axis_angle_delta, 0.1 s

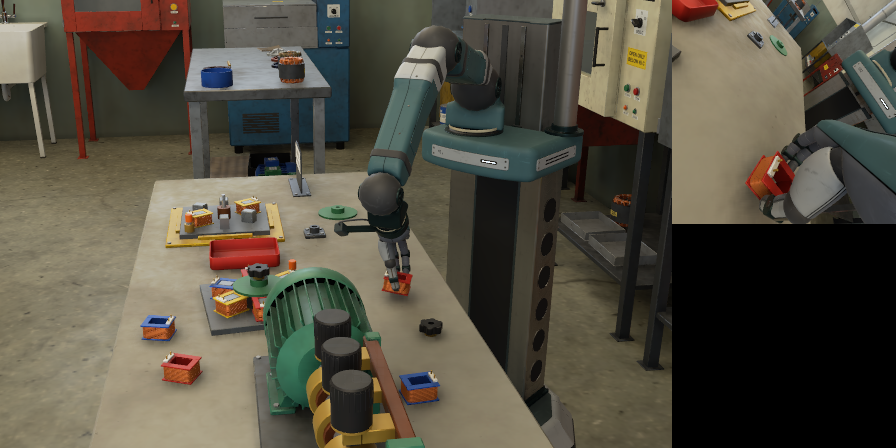R 530 146 39, -7 13 -99, -87 -49 0, 39, tips 15 20 124, 22 74 125, 4 74 125. Base. Camera 1713 1064 681, -70 -64 -33, -67 74 -1

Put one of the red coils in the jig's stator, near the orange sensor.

position: -1.7 -3.9 2.7; rotation: 0.00 0.00 -1.00 3.5; gripper: 2.4; thumb: 0.1 1.5 -0.3; index: 0.0 -1.0 -0.2; middle: 0.0 -0.6 -0.1
base: 0.0 0.0 0.0
